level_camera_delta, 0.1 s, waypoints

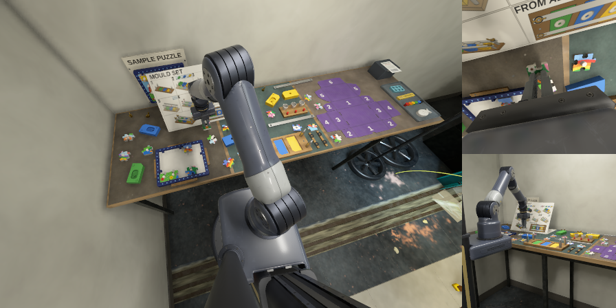R -133 665 535, 1 100 0, 94 -1 35, 10. Base. Camera 732, 0 89 47, 100 0 0

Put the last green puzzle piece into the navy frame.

R500487493500492500496
